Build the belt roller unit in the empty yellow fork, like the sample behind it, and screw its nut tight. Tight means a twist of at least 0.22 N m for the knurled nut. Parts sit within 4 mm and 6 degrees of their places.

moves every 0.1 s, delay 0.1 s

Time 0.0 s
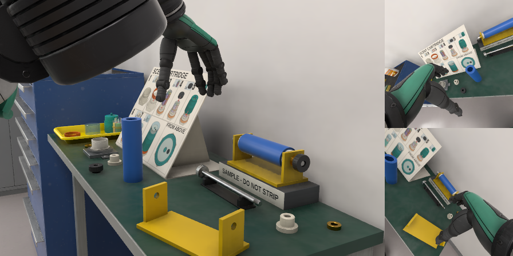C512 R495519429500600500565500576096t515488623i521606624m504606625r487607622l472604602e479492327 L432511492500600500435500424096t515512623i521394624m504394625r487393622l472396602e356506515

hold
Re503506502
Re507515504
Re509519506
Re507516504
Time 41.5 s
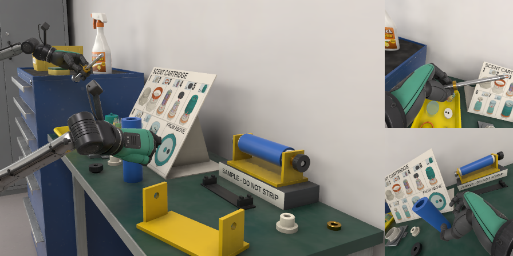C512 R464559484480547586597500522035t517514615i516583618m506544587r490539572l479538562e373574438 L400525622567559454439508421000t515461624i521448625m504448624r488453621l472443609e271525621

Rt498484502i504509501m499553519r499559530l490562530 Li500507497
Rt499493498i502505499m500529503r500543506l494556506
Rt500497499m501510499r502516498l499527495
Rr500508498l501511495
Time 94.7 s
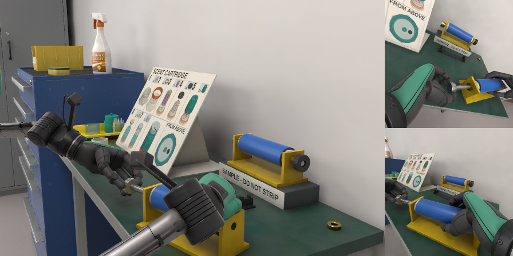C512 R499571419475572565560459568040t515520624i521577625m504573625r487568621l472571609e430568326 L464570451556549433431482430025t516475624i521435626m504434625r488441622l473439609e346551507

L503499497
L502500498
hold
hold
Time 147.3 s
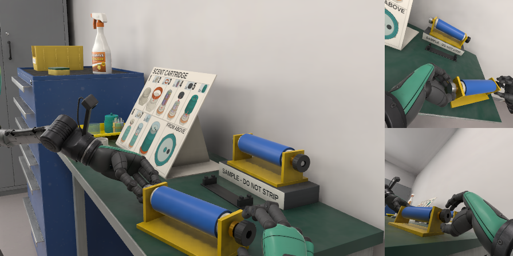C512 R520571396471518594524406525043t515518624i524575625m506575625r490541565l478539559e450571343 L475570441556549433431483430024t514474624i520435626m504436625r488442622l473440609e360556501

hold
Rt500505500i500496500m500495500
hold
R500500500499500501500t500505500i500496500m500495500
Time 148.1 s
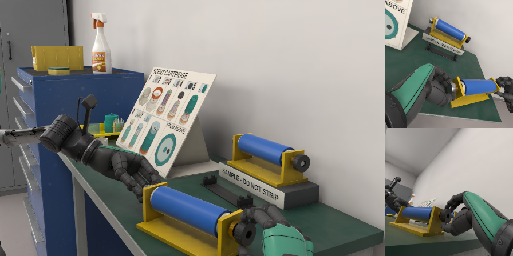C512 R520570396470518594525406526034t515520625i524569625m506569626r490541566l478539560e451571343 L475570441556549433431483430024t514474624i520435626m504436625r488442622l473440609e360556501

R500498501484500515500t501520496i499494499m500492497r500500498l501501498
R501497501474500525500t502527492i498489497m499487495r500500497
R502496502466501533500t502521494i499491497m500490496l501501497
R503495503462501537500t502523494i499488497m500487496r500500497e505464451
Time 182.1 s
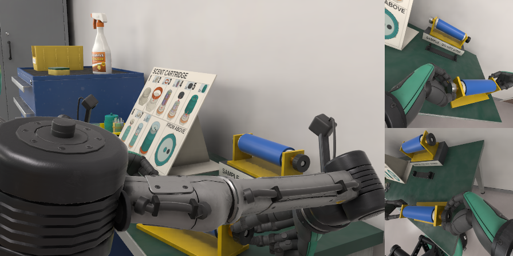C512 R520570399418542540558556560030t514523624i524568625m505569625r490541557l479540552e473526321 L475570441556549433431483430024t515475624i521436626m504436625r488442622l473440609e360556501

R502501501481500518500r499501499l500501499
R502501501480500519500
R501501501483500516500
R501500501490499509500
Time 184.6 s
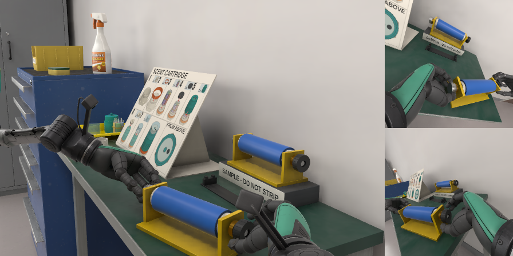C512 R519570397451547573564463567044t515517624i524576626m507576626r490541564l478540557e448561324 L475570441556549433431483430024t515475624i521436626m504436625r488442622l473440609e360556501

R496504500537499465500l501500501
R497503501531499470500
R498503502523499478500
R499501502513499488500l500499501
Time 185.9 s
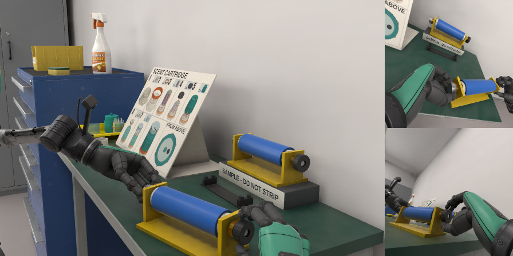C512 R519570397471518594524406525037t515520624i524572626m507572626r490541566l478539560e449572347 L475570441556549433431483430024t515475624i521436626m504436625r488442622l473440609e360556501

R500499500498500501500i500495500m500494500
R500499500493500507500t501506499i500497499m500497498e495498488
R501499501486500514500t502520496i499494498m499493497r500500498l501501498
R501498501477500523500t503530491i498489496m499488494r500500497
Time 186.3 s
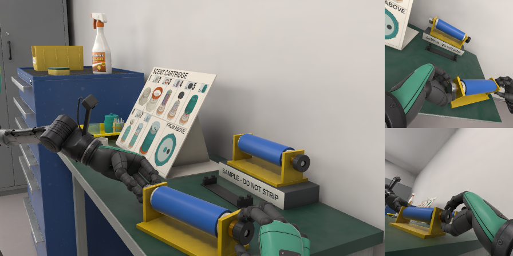C512 R519570397470520593528408529033t515519625i524567626m507568626r490541566l478539560e448572345 L475570441556549433431483430024t515475624i521436626m504436625r488442622l473440609e360555501

R502497502469500530500t503531490i498486496m499485494l501501497
R502496502466501534500i498485496m499484494r500500497l501500497
R503497502465501534500r500500497e511465456
R503497503465501534500l500500498
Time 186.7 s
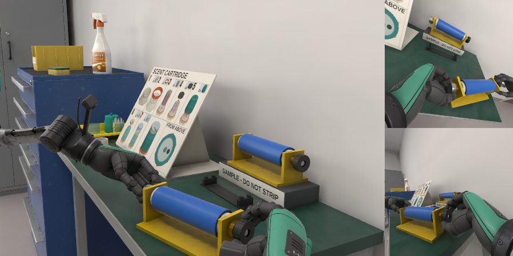C512 R519570398457541581556442559030t515523624i524568625m506568625r490541563l479540557e446566331 L475570441556549433431483430024t515475624i521436626m504436625r488442622l473440609e360555501

R504498503466501533500r500500497l500500498
R503499503471501528500
R503500502478500521500r500501497l500501498
R502500500487500511500
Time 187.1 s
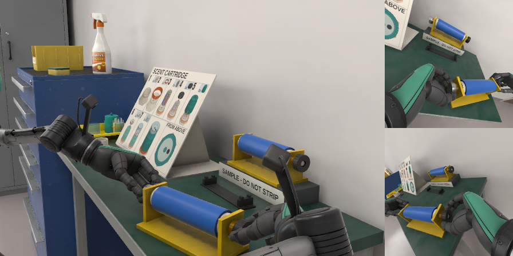C512 R519570398437550560570502572030t515523624i523567625m506568626r490540559l479540554e456550319 L475570441556549433431483430024t515475624i521436626m504436625r488442622l473440609e360555501

hold
R500499499t502529491r500501498l500501498
R500499499500500500500
hold
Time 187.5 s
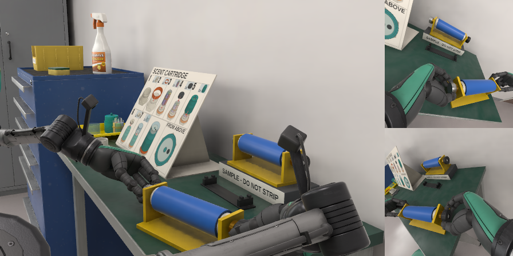C512 R520570398432550554569518571030t515523624i523567625m506568626r490542557l478541552e460545318 L475570441556549433431483430024t515475624i521436626m504436625r488442622l473440609e360555501

Rr500501499
R500499500499500501500
R501500500494500506500e509487499
R501500501488500512500
R502501502481500518500
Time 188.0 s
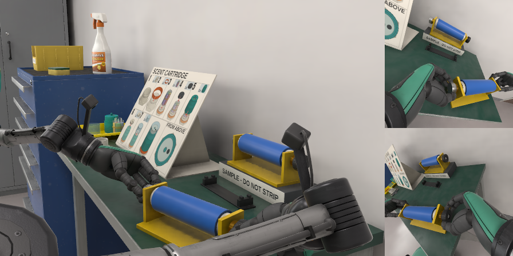C512 R520570398430549552568522570030t514523624i523567625m506568626r490543556l478542551e462543318 L475570441556549433431483430024t515475624i521436626m504436625r488442622l473440609e360555501

R502501503477500522500
R503501501475500524500e529487525
R502502501474500525500
R502502502475500524500
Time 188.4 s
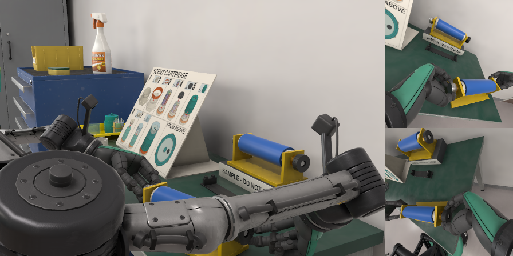C512 R520570399415538537553564555030t514523624i523567625m506568626r490543556l478542551e473534324 L475570441556549433431483430024t515475624i521436626m504436625r488442622l473440609e360555501

R502501501478500520500
R501500501484499514500
R500499500492499507500
R500499500
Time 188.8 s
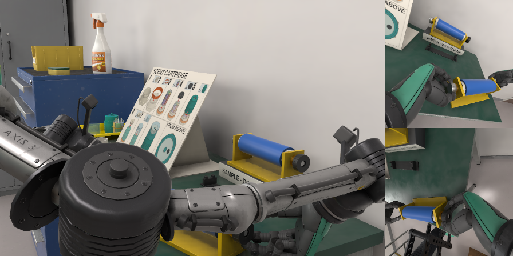C512 R520570399407524529533588533030t514523624i523567625m506568626r490543556l478542551e480536338 L475570441556549433431483430024t515475624i521436626m504436625r488442622l473440609e360556501

hold
hold
R500499499502500498500t501516496i499492498m500491497
R500498499505500495500t500502500i500499500m500499500
R500498499512500489500t500499500i500501500m500501500
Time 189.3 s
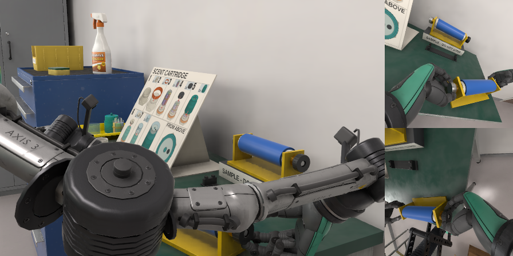C512 R520570399407524528533588533030t514523624i523567625m506568626r490543556l478542551e481536339 L475570441556549433431483430024t515475624i521436626m504436625r488442622l473440609e360555501

R499497498519500482500t500499500i500501500m500501500
R498497497523500478500t500498500i500502500m500502500e481486460
R497497498524500477500t499498500i500502500m500502500
R497497499525500476500t500495499i500506499m500507499r500498502l500499501e475499469 Lt504471490
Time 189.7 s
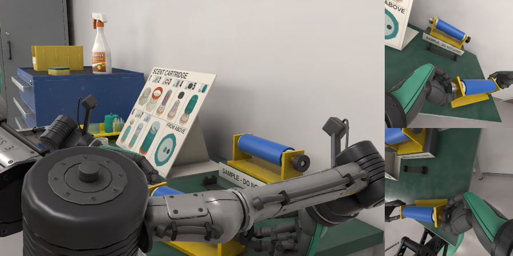C512 R520570398414536535550569552035t515521624i524570626m506571626r490543556l478542551e475534327 L475570441556549433431483430024t515475624i521436626m504436625r488442622l473440609e360555501

R497497500529500472500t500497500i500506499m500505499r500498506l501498505
R497498497533500468500i500504500r500499505l500499504
R497499494535501466500t501500500r500499504l500499503
R496500494537501465500m501499500r500500502l500500502
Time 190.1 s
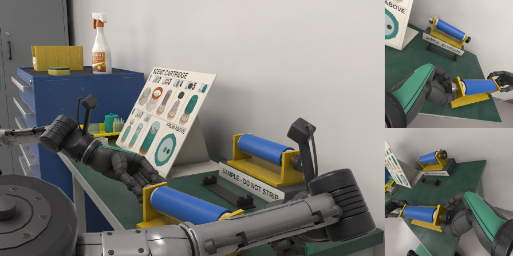C512 R520569399430549552568521571045t514517624i524576625m506577626r490541560l478540555e463539317 L475570441556549433431483430024t515475624i521436626m504436625r488442622l473440609e360555501

R496502495538500464500r500500502
R496503497538499463500r500500502
R496504498538499463500r500500502l500500502
R496504499538500464500r500500502
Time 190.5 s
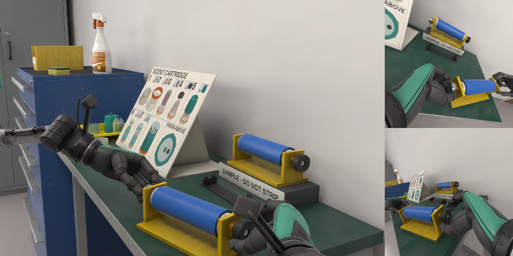C512 R519570397455545577560451563044t515517624i524576626m507576626r490541563l478540556e447562326 L475570441556549433431483430024t515475624i521436626m504436625r488442622l473440609e360555501

R497504500533500469500r500500502
R498503501526499475500r500500502l501500501e514509532
R499501501516499485500l501500501
hold
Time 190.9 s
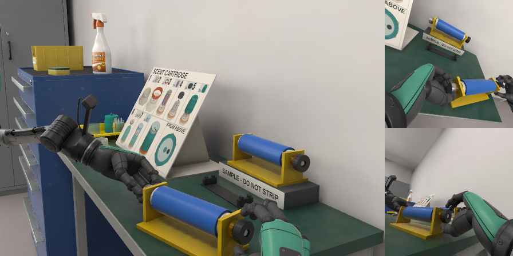C512 R519570397471521593529409530044t515517624i524576626m507576626r490540565l478540558e448572343 L475570441556549433431483430024t515475624i521436626m504436625r488442622l473440609e360555501

R499499501501499499500l500499501
hold
R500500500t500501501i500498500m500498500
Rt500505501i500494500m500494500
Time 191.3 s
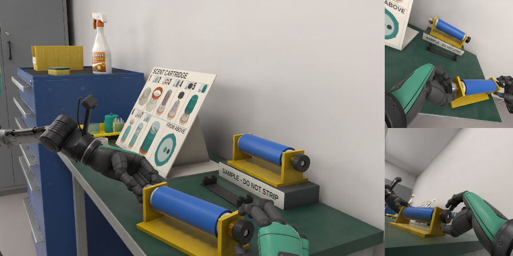C512 R519570397471517594524406525044t515517624i524576626m507576626r490540566l479539559e449572344 L475570441556549433431483430024t515475624i521436626m504436625r488442622l473440609e360556501

Rt500505500
Rt500506500i500494500m500494500
R500499500499500501500t500501500i500494500m500494500
Ri500494500m500499500
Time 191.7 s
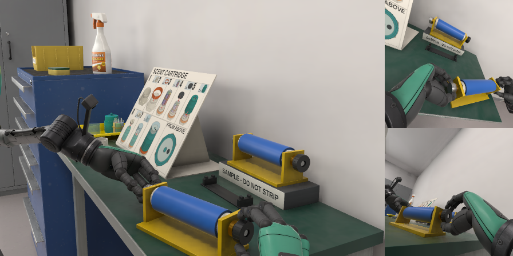C512 R519570397471518594524406525035t515521625i524571626m507570626r490540566l479539560e449572344 L475570441556549433431483430024t515475624i521436626m504436625r488442622l473440609e360556501

R500499500499500501500t500510498i500496499m500496498r500500499
R500499500494500506500t502523494i499492497m499492496r500500497l501501498
R500498501486500514500t503533489i498487495m499486494
R501497501476500524500r500500497l501500497
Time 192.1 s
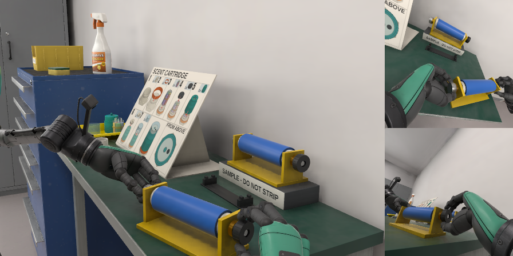C512 R519570397470518594525407526033t515521625i524568626m507568625r490540566l479539560e449572343 L475570441556549433431483430024t515475624i521436626m504436625r488442622l473440609e360556501

R502496501468500531500t503531490i498485496m499485495r500500497l500500497
R502496502469501530500e500474457
R502497502474501525500r500500497l500500498
R501498501484501515500r499500497l501501498
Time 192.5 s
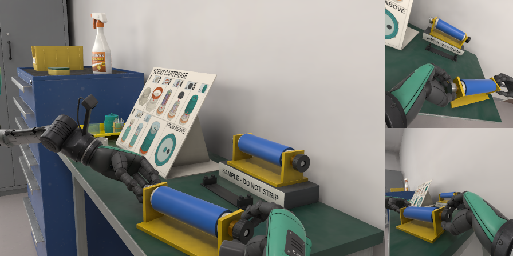C512 R519570398460539583553436556030t515523624i524568625m506568625r491540562l479539556e446565329 L475570441556549433431483430024t516475624i521436626m504436625r488442622l473440609e360556501

hold
Rt504529491i498486496m500486495r500501497l500501498
R500499500500500500500t503522494i498490497m501489496l500500498 Lt502471490
Rr500501498l500500498
Rr499501499l500501499
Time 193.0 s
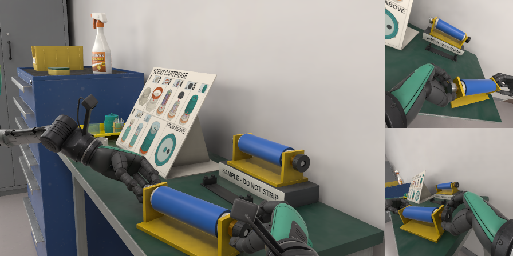C512 R519570398453546576563458565030t514523624i524567625m506568625r490541558l479540553e448561324 L475570441556549433431483430024t516475624i521436626m504436625r488442622l473440609e360556501

R501499500493500506500l500501499
R501499501485500515500
R502498502475500525500t503525493i499489497m499489496r500502499l500501499
R503499503468500532500t504528492i499488497m499487496e537448482
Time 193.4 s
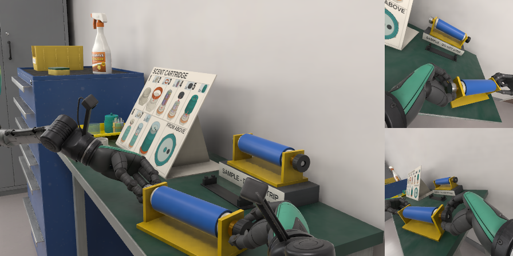C512 R519570398449548571567470568031t515522625i523567625m507568625r490542556l478541551e450557321 L475570441556549433431483430024t515475624i521436626m504436625r488442622l473440609e360556501

R503499504468500530500t504530490i498486496m499486494
R503499503474500525500t505532489m499485494
R501499501484500515500
hold
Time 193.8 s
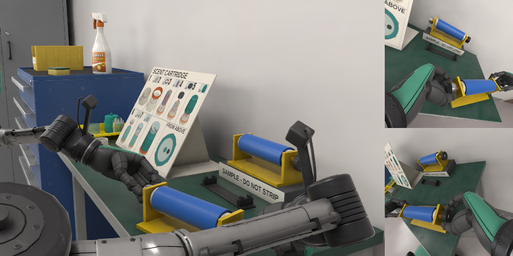C512 R520570399428548551567527569030t515523624i523567625m506568625r490543556l478542550e464538317 L475570441556549433431483430024t515475624i521436626m504436625r488442622l473440609e360555501

R500499499
hold
R500499500500500500500
R501499501494500506500
R502500501486500513500
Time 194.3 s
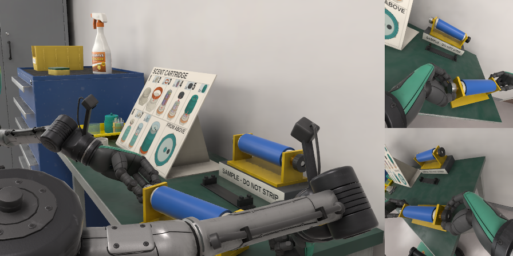C512 R520570399426547548565534567030t515523624i523568625m505568625r490543556l478542550e466536318 L475570441556549433431483430024t515475624i521436626m504436625r488442622l473440609e360556501

R502501501480500519500
R502501501478500522500
R502501501477500523500
R502501502477500521500t503530490i498485496
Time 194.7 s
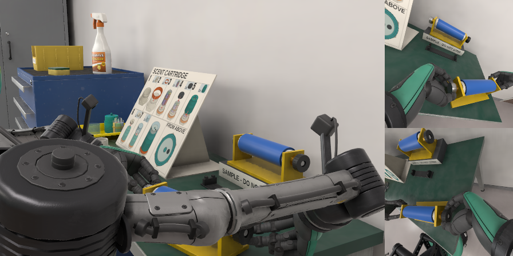C512 R520570399416538538553564556030t515523624i523568625m506568625r490543556l478542550e474531325 L475570441556549433431483430024t515475624i521436626m504436625r488442622l473440609e360556501

R502501501479500519500
R501500501486500513500
hold
hold
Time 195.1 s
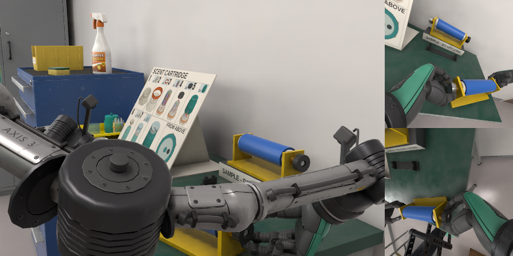C512 R520570399407524529533588534030t515523624i523568625m506568626r490543556l478542550e481535338 L475570441556549433431483430024t515475624i521436626m504436625r488442622l473440609e360556501

hold
R500498499502499498500t502519495i499490497m500490496
R500498499504499495500t500503500i500498500m500498500
R500497499511500489500t500499500i500501500m500501500
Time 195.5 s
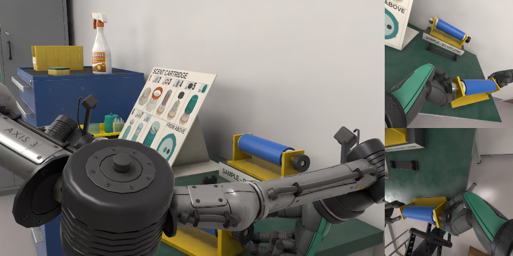C512 R520570399407525529534587535031t515523624i523569626m506569626r490543556l478542550e481535338 L475570441556549433431483430024t515475624i521436626m504436625r488442622l473440609e360556501

R499497498518500483500t500498500i500501500m500501500
R498497498521500480500i500502500m500502500
R498497498521500479500t499498500i500501500m500502500e482480464
R498497499521500480500t500495499i500505499m500506499r500498502l500499502
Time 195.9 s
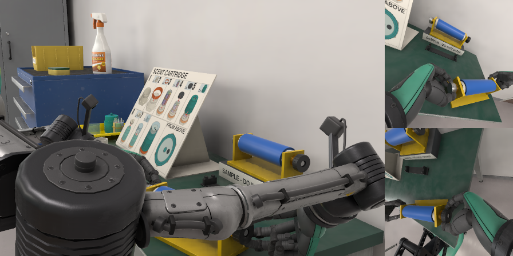C512 R520570399413536535549571551035t515521624i523571626m505571626r490543556l478542550e476532328 L475570441556549433431483430024t515475624i521436626m504436625r488442622l473440609e360555501

R498498500522500479500t500496500r500499504l500499503e479495474
R497499499524500477500m501503499r500498507l501498506
R497499497526501475500i500501500l501499503
R497498495529501472500t500501500r500499503l501497504
